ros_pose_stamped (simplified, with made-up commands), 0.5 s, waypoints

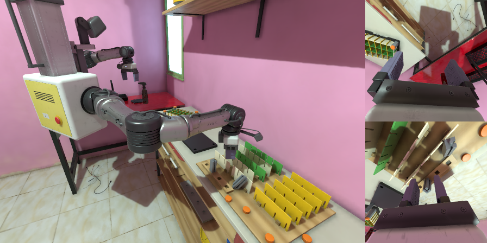R 173 -771 142, 8 -6 -99, -96 -26 -7, 34. L 448 12 336, 0 0 -100, 0 100 0, 94. Base. Camera -442 -883 557, 80 44 -41, 48 -88 -1
right_pose: {position: {x: 0.1733, y: -0.7714, z: 0.1423}, orientation: {x: -0.791, y: 0.609, z: -0.051, w: 0.003}}
right_gripper: {position: 0.0345}
left_pose: {position: {x: 0.4484, y: 0.0123, z: 0.3360}, orientation: {x: 0.000, y: -1.000, z: 0.000, w: 0.000}}
left_gripper: {position: 0.0940}
base: {forward: 0.0000, left: 0.0000, turn_left: 0.000}

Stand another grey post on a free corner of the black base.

right_pose: {position: {x: 0.1208, y: -0.8178, z: 0.1033}, orientation: {x: -0.830, y: 0.555, z: -0.063, w: 0.005}}
left_pose: {position: {x: 0.4486, y: 0.0122, z: 0.3361}, orientation: {x: 0.000, y: -1.000, z: 0.000, w: 0.000}}
